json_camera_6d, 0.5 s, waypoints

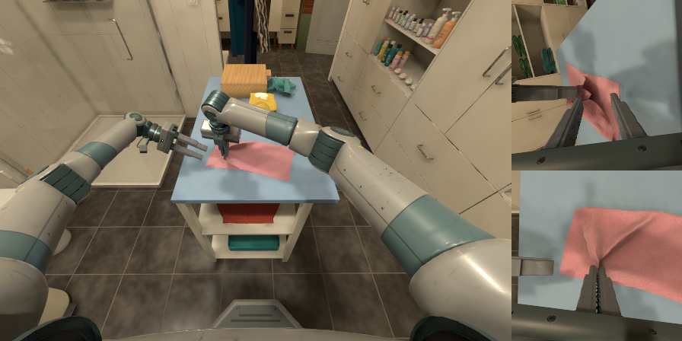R -124 -72 794, -5 42 90, 99 16 -1, 3. L -222 -74 812, 86 37 35, -50 53 69, 50. Base. Head 0 50. Camera 637, 0 -64 -77
{"right": {"position": [-0.124, -0.072, 0.794], "rotation": [0.150, -0.891, 0.428, 0.987, 0.159, -0.015], "gripper": 0.003}, "left": {"position": [-0.222, -0.074, 0.812], "rotation": [-0.070, 0.767, -0.638, -0.499, 0.527, 0.688], "gripper": 0.050}, "base": [0.000, 0.000, 0.000], "head": [0.000, 0.872]}

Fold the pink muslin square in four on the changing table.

{"right": {"position": [-0.120, -0.072, 0.795], "rotation": [0.199, -0.842, 0.501, 0.882, 0.377, 0.283], "gripper": 0.004}, "left": {"position": [-0.214, -0.074, 0.810], "rotation": [-0.070, 0.766, -0.639, -0.506, 0.525, 0.685], "gripper": 0.047}, "base": [0.000, 0.000, 0.000], "head": [-0.002, 0.871]}
